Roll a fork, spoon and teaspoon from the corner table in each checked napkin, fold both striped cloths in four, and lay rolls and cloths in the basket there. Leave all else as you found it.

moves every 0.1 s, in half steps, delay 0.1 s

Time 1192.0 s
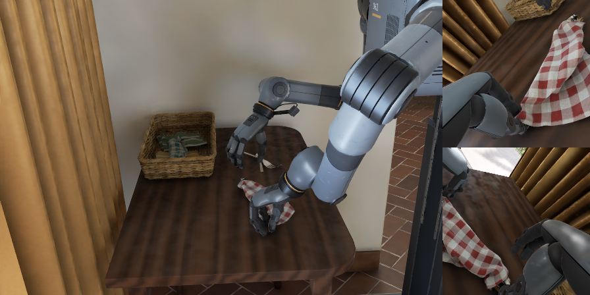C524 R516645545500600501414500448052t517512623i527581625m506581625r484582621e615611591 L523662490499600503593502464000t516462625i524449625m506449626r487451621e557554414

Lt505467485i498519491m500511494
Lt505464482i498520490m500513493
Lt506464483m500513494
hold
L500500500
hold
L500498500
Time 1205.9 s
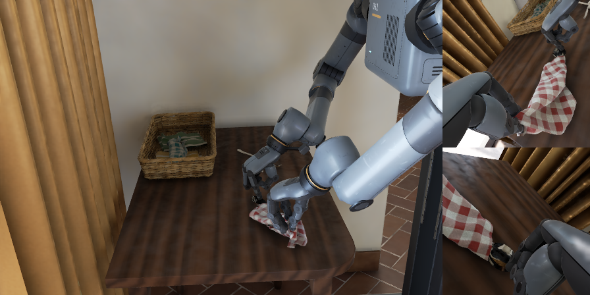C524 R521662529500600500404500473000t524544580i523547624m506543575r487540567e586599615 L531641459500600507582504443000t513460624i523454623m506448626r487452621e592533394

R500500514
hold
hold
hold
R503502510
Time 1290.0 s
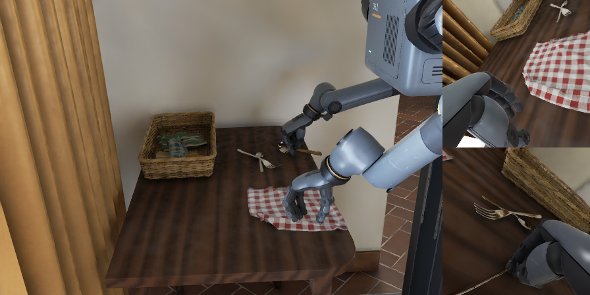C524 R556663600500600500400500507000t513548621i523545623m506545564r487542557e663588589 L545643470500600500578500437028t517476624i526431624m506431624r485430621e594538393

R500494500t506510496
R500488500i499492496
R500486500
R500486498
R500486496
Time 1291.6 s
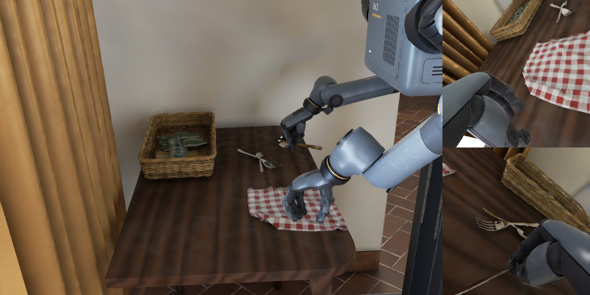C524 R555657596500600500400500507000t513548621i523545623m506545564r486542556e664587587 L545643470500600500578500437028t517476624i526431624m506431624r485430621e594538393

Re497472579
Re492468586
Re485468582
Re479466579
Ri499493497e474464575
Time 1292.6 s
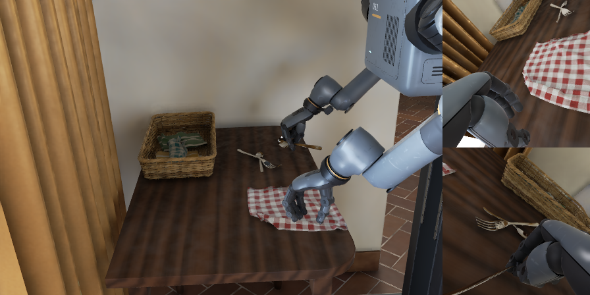C524 R555657596500600500400500507000t513549621i523545623m506545564r486542556e651569629 L545643470500600500578500437028t517476624i526431624m506431624r485430621e594538393

Ri499493497e446458555
Re441458549
Re437458546
Re434460540
Re433460534
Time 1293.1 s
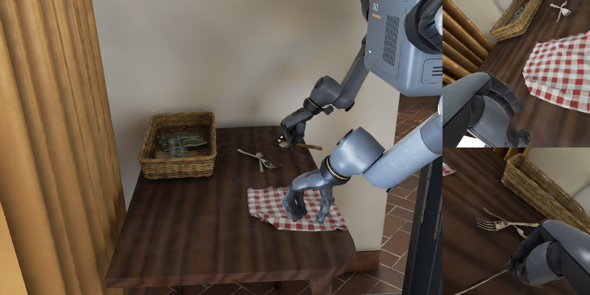C524 R555657596500600500400500507000t513549621i523546623m506545564r486542556e638559640 L545643470500600500578500437028t517476624i526431624m506431624r485430621e594538393

R497496494498504500500e442472523
R490492485498512502500e476506505
R485488476498520504500e505536489
R486488467499524506500e514550482
R488488465499526506500e514556478
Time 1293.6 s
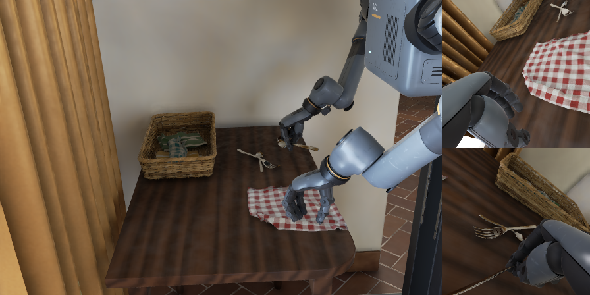C524 R553655592497600499402498518000t513549621i523546623m506545564r486542556e629557644 L545643470500600500578500437028t517476624i526431624m506431624r485430621e594538393

R488490463499526506500
R487494461501524506500t507511495
R489496457501522506500
R491498455499522508500
R494498450497522510500
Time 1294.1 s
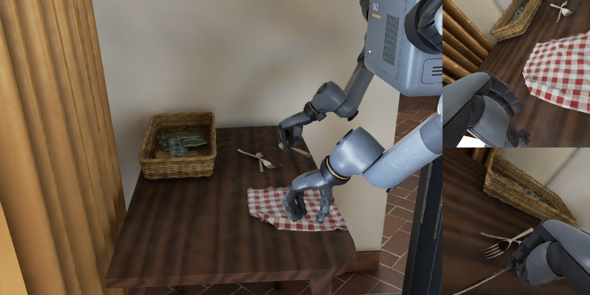C524 R549653581491600500409492540000t513549620i523546623m506545564r486542556e633575635 L545643470500600500578500437028t517476624i526431624m506431624r485430621e594538393

R498500446497520510500e506562449
R499500440497518510500e502560445
R501500437497518510500e503558439
R505500435497520510500e502554433
R506502433497520510500e500548432
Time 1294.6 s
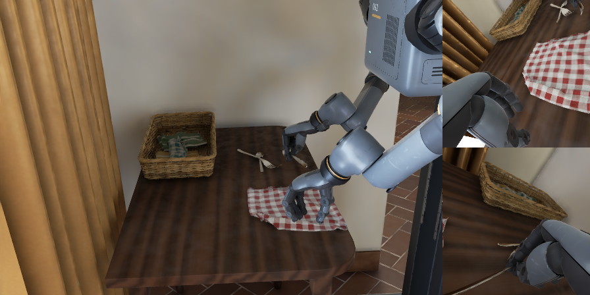C524 R548653566481598500420484558000t513549620i523546623m506545564r486542556e635592620 L545643470500600500578500437028t517476624i526431624m506431624r485430621e594538393

R506502431497518510500e498544430
R506500431497518510500e496540428
R504500433497520510500e494536428
R503502435497518510500
R503504437497510510500
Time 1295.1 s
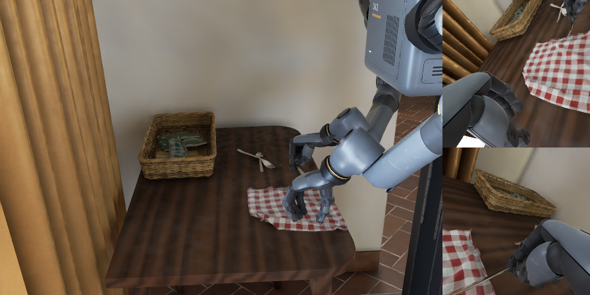C524 R549653545470595503435478573000t513549620i523546623m506545564r486542556e633606597 L545643470500600500578500437028t517476624i526431624m506431624r485430621e594538393

R503508437499506512500
R503512439499504512500
R503516439499502510500e473516461
R503520441499502512500e466516464
R502518451499500510500
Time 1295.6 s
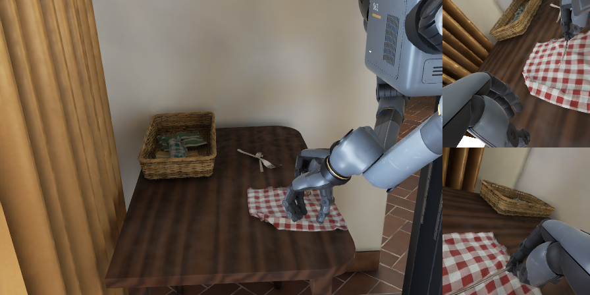C524 R550656530461592504441471575000t513549620i523546623m506545563r486542556e629610586 L545643470500600500578500437028t517476624i526431624m506431624r485430621e594538393

R501510474498500504500
L500500500
hold
hold
hold
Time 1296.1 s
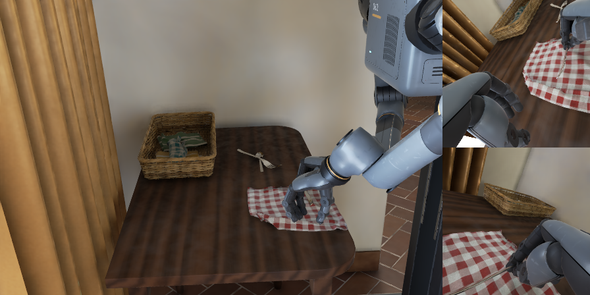C524 R550658525458590504442470576000t513549620i523546623m506545563r486542556e627611581 L545643470500600500578500437028t517476624i526431624m506431624r485430621e594538393

R500504500504500500500
R498508500508498499500
R498510500508498501500
R498510500508500501500t506511496
R498510500508500499500
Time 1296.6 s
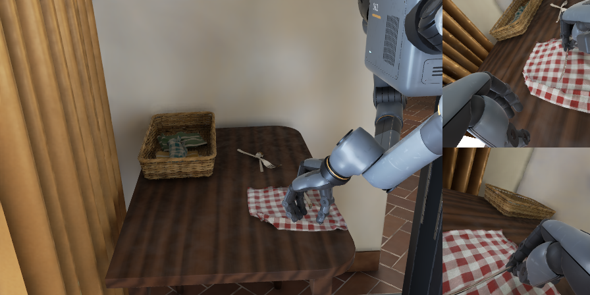C524 R550660525457590509441465573000t513549620i523546623m506545563r486542556e625612580 L545643470500600500578500437028t517476624i526431624m506431624r485430621e594538393

R498510500508498499500
hold
Rt507512495
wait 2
Rt504506498i500496499
Rt500499500i500499500
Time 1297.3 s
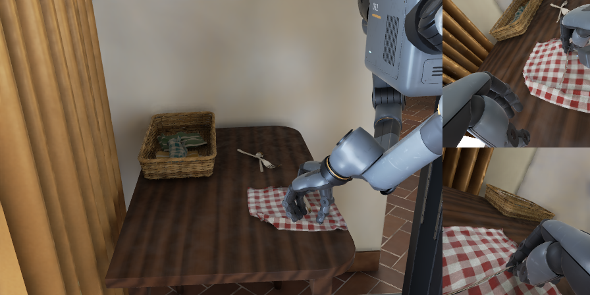C524 R549662525458590512441463571000t513549621i523546623m506545564r486542556e624612579 L545643470500600500578500437028t517476624i526431624m506431624r485430621e594538393

Ri500500499
Rt501499500i500501499
Rt502499500i501505501
Rt502499500i500505500
Rt504489501i501515501m500498503r500499504
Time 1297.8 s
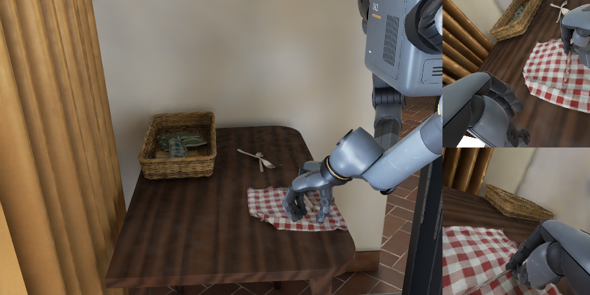C524 R549662525458590512441463571000t511546621i523546623m506545563r486542556e624612579 L545643470500600500578500437028t517476624i526431624m506431624r485430621e594538393

Rt503481502i502523500m500499507r500498506
Rt505483503i502518501m500500509r500498507
Ri501506500m500500506r500499505
Ri500499501m500500504r500500504
Rt501498500m500500503
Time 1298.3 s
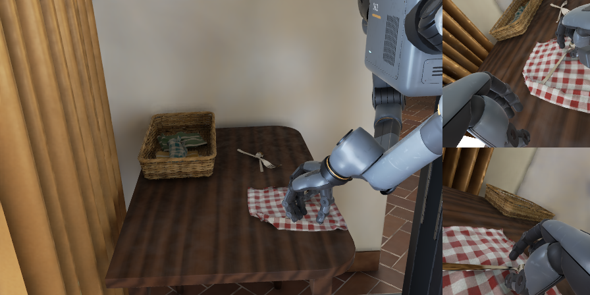C524 R549662525458590512441463571009t516529623i525567624m506543572r487540564e624612579 L545643470500600500578500437028t517476624i526431624m506431624r485430621e594538393

Rt501497500
Rr500500501
hold
hold
Rt500497501
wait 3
R504490498
R508478497t499497501
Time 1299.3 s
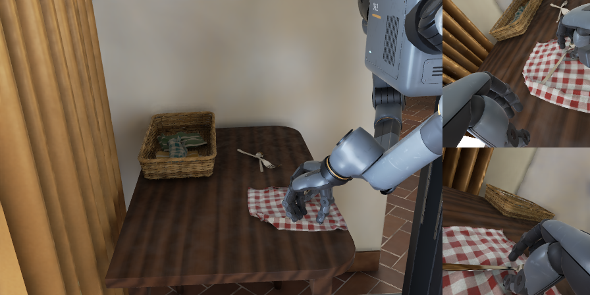C524 R549661525458590512441463571011t517527624i525565625m506543575r487540567e624612579 L545643470500600500578500437028t517476624i526431624m506431624r485430621e594538393

R508472499t499500500
R506474501
R502476504502498498500t500502499
R499480506502492496500
R496482515501484492500
